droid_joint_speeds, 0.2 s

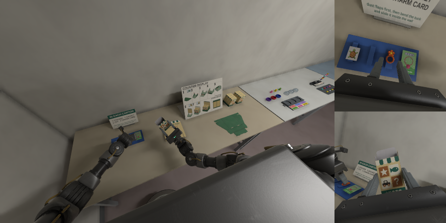R joints 11 24 -62 75 46 24 -172, 542 -160 984, 89 38 25, 23 -84 48, 60. L joints 28 9 -52 68 -3 -58 56, 609 106 848, 54 1 -84, 2 -100 0, 38. Torso joints 941. Base. Camera 123 -26 1634, 62 -22 -75, -34 -94 0

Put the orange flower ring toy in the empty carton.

[0.00, 0.00, 0.00, 0.02, 0.00, 0.00, -0.01, 0.48, 0.08, -0.11, -0.01, -0.43, 0.01, 0.30, -0.04, 0.66, 0.000, 0.000, 0.000, 0.00]
